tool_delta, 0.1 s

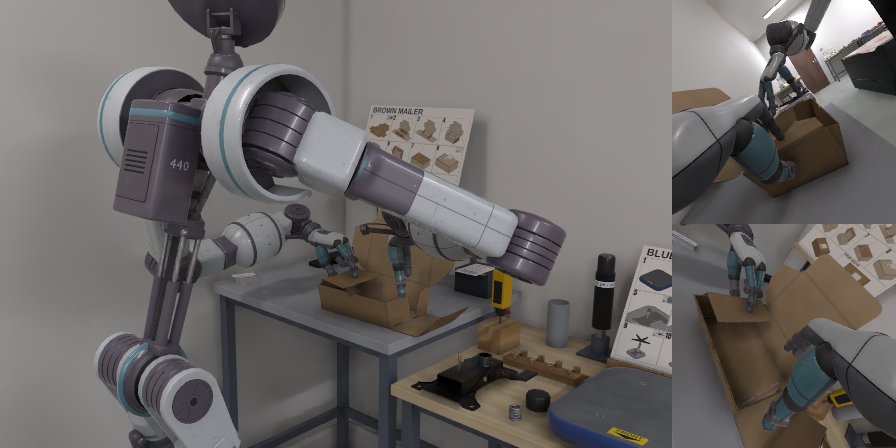R 173 521 1764, 10 99 9, 9 -10 99, 119, tips 21 -12 152, 30 127 154, 6 127 155. L 25 560 1933, 38 86 -33, -65 51 56, 26, tips 22 -28 153, 21 -94 155, 9 -54 91. Base. Camera 637, 0 21 98, 100 0 0

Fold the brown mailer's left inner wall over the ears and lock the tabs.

R507495502500500519501t500500501i500501500m500500500 L500501503500500500499t500500500i500502500m500500500 B500500500
